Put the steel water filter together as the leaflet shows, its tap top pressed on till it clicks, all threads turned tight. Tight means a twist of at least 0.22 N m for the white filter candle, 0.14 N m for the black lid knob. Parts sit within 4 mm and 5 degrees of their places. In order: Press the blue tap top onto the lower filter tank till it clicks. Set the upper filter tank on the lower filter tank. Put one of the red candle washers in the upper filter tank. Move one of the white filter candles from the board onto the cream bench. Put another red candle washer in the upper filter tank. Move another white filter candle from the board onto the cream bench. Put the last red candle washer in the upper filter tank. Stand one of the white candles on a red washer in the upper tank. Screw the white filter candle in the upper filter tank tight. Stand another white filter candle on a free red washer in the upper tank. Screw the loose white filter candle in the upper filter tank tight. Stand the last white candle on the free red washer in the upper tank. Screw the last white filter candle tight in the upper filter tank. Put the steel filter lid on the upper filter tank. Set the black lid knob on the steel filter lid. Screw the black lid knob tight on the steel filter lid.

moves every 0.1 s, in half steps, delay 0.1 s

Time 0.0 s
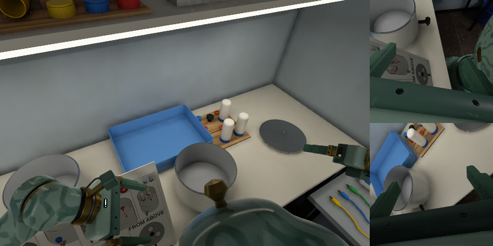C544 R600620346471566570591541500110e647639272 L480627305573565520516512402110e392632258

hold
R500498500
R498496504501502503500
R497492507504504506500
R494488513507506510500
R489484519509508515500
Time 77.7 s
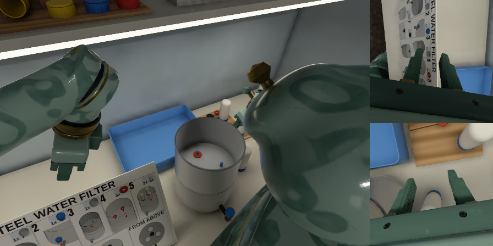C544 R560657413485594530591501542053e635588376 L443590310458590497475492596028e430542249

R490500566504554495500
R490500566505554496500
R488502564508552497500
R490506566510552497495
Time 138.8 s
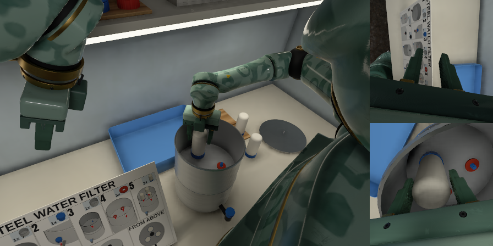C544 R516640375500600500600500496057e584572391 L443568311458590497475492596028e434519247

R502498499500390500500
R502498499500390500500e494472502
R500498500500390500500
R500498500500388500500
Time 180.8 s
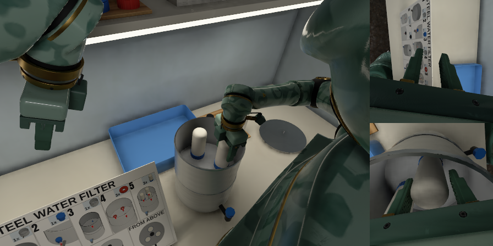C544 R536641363500600501555500416057e604591384 L443568311458590497475492596028e434520247

R502498499500388500500
R502498499500388500500
R500498500498390501500
R500498500498390501500
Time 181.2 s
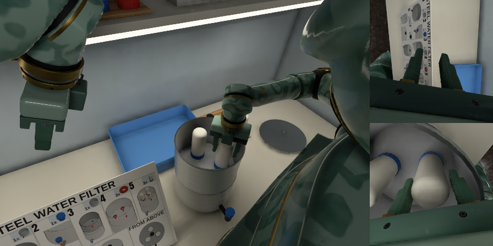C544 R536640363500600500600500494057e604585387 L443568311458590497475492596028e434520247

R502500499501390502500
R502498499501388502500
R500498500500388500500
R500498500500390500500
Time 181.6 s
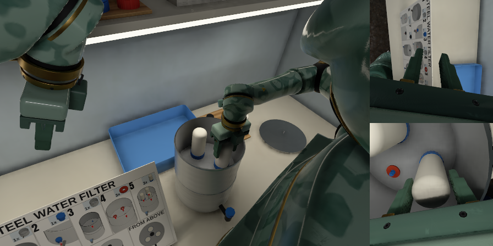C544 R536640363500600500579500562057e603580388 L443568311458590497475492596028e434520247

R500498500500388500500
R502498499500388500500
R502498499500388500500
R500498500500390500500
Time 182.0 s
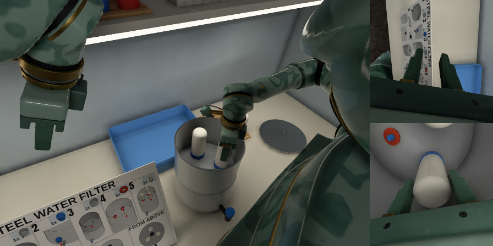C544 R536640363500600500507500600057e602575389 L443568311458590497475492596028e434520247

R500498500498390501500
R502498499498388501500
R503498500500388500500
R502498499500390500500
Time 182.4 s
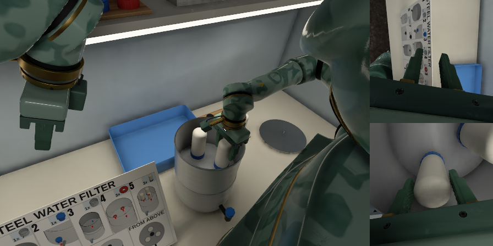C544 R536640363500600500431500573057e601571390 L443568311458590497475492596028e434520247

R500498500500390500500
R500498500500388500500
R500498500500388500500
R502498499500392500500
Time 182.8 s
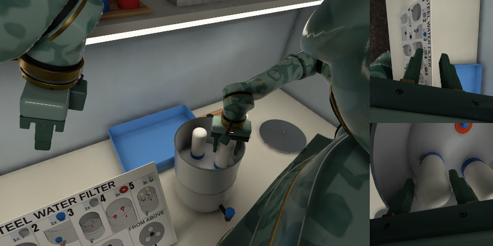C544 R536640363500600500400500498057e600566391 L443568311458590497475492596028e434520247

R502498499500428500500
R500500500500472500487
R500500500
hold
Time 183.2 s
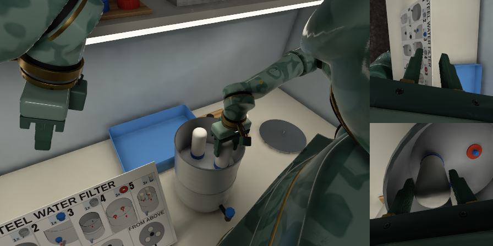C544 R536639363500600500410500456047e599565391 L443568310458590497475492596028e434520247

hold
hold
R502502499500514500500
R500504500500532500500
R500508500500562500500
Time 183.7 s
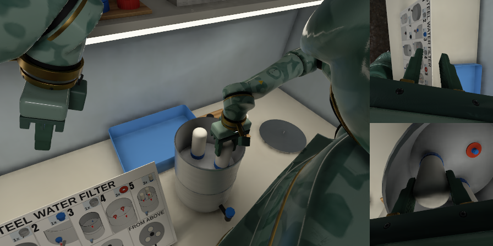C544 R536639363500600500406500467047e599565391 L443568310458591497475492596028e434520247

R502510499500594500500
R502512499500610500500e506522498
R503512500499614498500e506520498
R503512500499616498500
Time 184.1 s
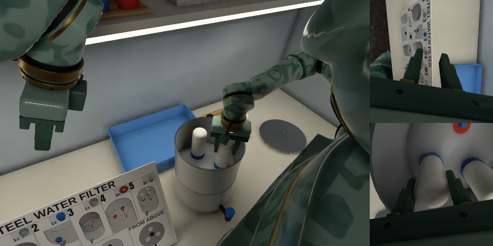C544 R536640363500600500408500540047e600569390 L443568310458591497475492596028e434520247

R503512500499618498500
R504512499499616498500
R503512498499614498500
R503512498498614501500
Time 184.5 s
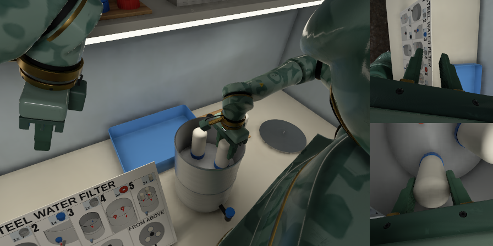C544 R536640363500600500470500595047e601574390 L443568310458591497475492596028e434520247

R505512496498616501500
R505512496499616498500
R504510495499614498500
R504510495497614500500
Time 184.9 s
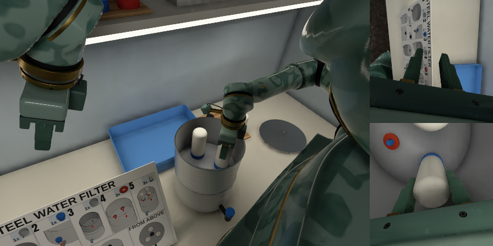C544 R536640363499600501552500585047e603579388 L443568311458591497475492596028e434520247

R502510493497616500500
R502510493497616500500
R502510493497616500500
R501510494497616500500
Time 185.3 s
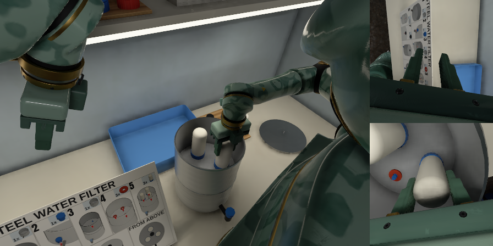C544 R536640363500600501599500517047e604584387 L443568311458590497475492596028e434520247

R501510494498616501500
R498510494498616501500
R498510494498612501500
R498510494498576501500
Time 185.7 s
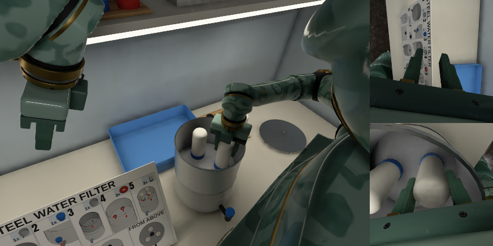C544 R536640363501600501578500437047e604590385 L443568311458590497475492596028e434520247

R496510495498532501500
hold
hold
R496510495498522501500e503506498
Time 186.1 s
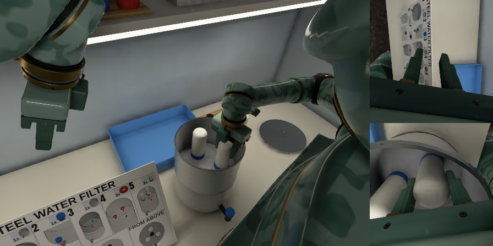C544 R537640363501600501568500427047e604591384 L443568310457590497475492596028e434520247

R496512495498542501500
R496514495498544501500
R496516495498540501500
R496516495498534501500
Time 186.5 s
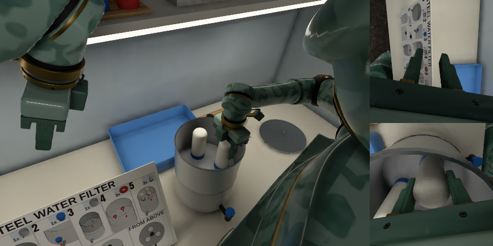C544 R537640363500600501544501410048e604592384 L443568310457590497475492596028e434520247

R496516495498526501500
R498514497498514501500
hold
hold
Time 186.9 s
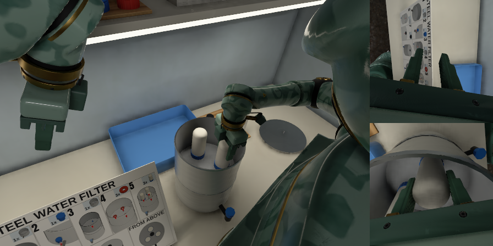C544 R536641363500600501534500406048e605594383 L443568310458590497475492596028e434520247

R498506497
R498500497500504500512
R498498497
R499498498
hold
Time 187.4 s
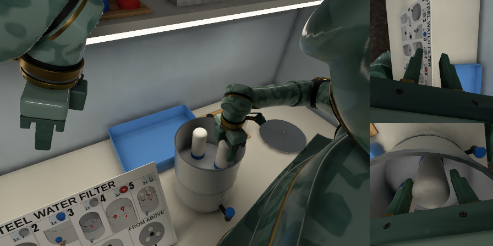C544 R536641363500600501533500406060e604594383 L443568311458591497475492596028e434520247

hold
hold
hold
hold
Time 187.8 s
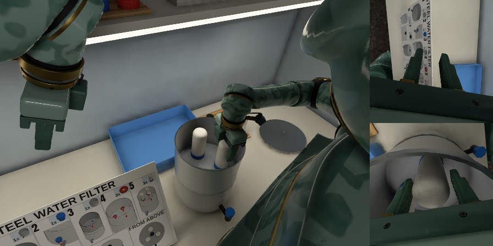C544 R536641363500600501533500405060e604594383 L443568311458590497475492596028e434520247

R502470499
R502438499
R500410500
R503398508500496500500
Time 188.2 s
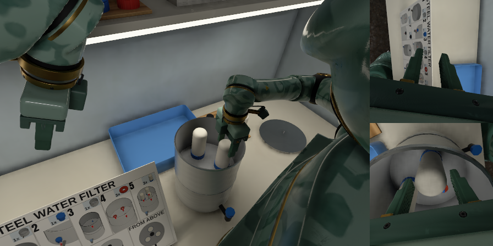C544 R536629363500600501533501405060e602588386 L443568311458590497475492596028e434520247

R519420535500482500500e521436514
R537456568499464498503
R548498589499454498500
R551526600500448500500
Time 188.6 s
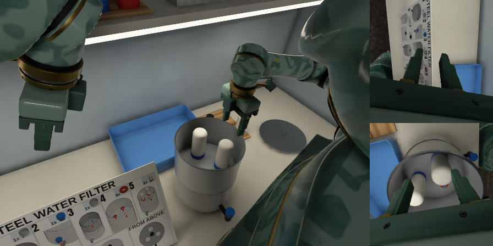C544 R542618375500600500553500415063e612577386 L443568310458591497475492596028e434520247

R553542603500446500500
R552544601500448500500
R552544601501448502500
R552546604501446502503
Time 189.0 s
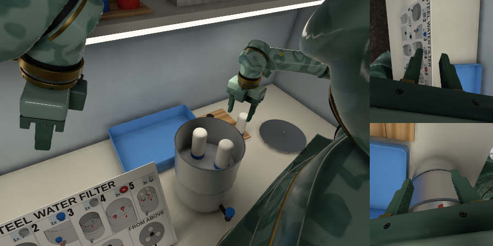C544 R555629400500600499585500447063e624573382 L443568310458591497475492596028e434520247

R552546604503446500500
R553546603503446500504
R551548600503448500500
R548554596503450500500
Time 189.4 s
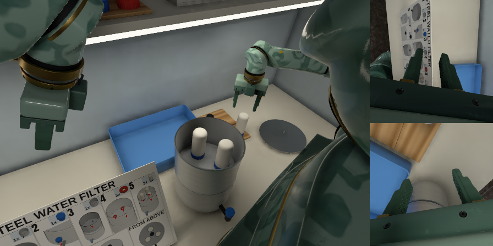C544 R565637419500600499598500479067e626574381 L443568311458591497475492596028e434520247

R542568588502454499500
R536576573502462499500
R522574546503476500500
R509558518503490500500
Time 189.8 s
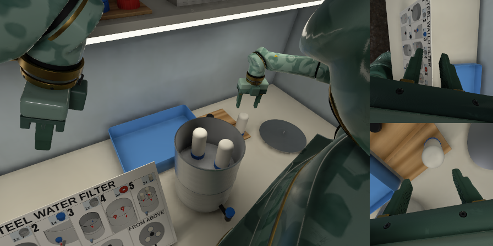C544 R573652434500600499600500506067e620579383 L443568311458591497475492596028e434520247

R501534504
hold
hold
hold
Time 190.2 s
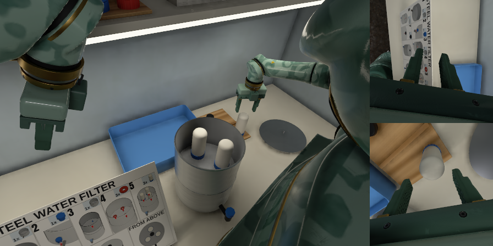C544 R574657435500600499600500507067e618581383 L443568311458590497475492596028e434520247

hold
hold
R501524502
R502550503
R501560502
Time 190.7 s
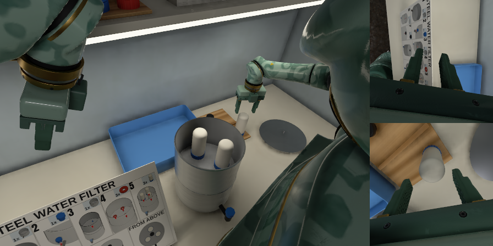C544 R574662435500600499600500507067e617584383 L443568310458590497475492596028e434520247

R500560500501500502500
R500550500
R502536499
R500518500
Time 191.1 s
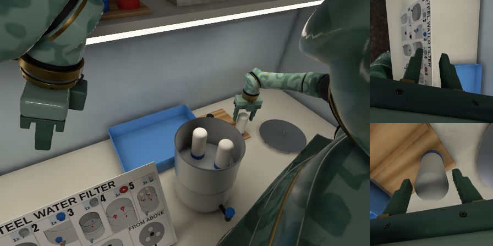C544 R574673436500600500600500507067e613589382 L443568311458590497475492596028e434520247

hold
hold
R502498499502500499460
R502500499502500499460
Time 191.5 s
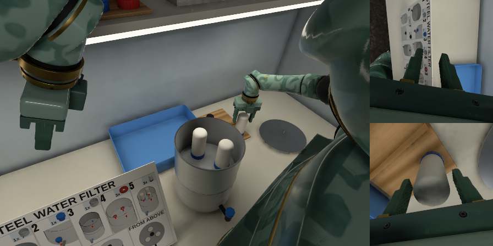C544 R574674436500600500600500507058e613590382 L443568311458590497475492596028e434520247

R502500499500500500460
R500500500500500500490
R499500498500500500490
R499500498500500500490
hold
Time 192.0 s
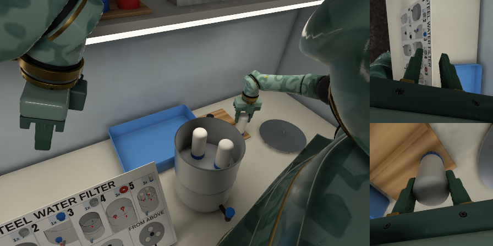C544 R574674436500600500600500507047e613589382 L443568311458590497475492596028e434520247

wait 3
R499474496
R497444490
R495416476
R487402457
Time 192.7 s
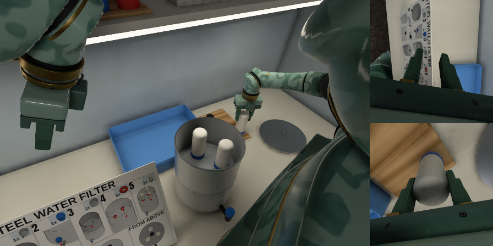C544 R573666434500600501600500507047e618584382 L443568311458591497475492596028e434520247

R481398442
R476404433
R476408425497500500500
R473410422
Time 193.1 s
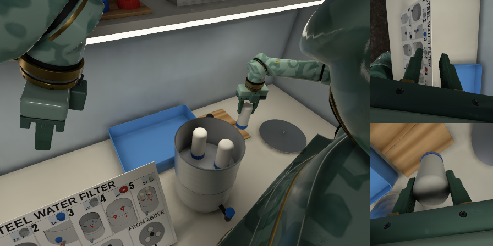C544 R569645422500600501600500507047e627575380 L443568311458591497475492596028e434520247

R473412422
R473410422
R473412422
R473412422
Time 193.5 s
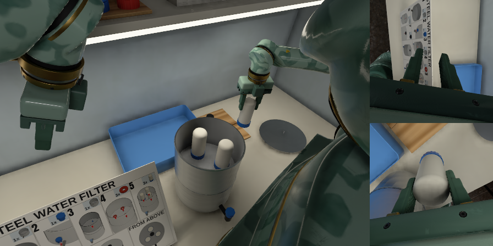C544 R563627405500600501600500507047e630569379 L443568311458590497475492596028e434520247

R473412422
R473412422
R473414422
R471414422
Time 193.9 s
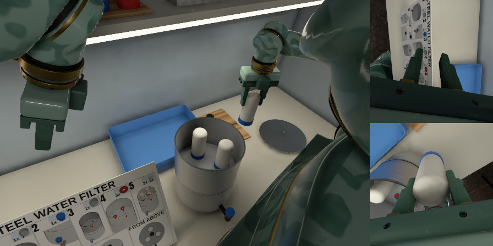C544 R557608389500600500600500507047e627567381 L443568311458590497475492596028e434520247

R463422418499498498500
R453436412
R439460410
R429486413e386498532
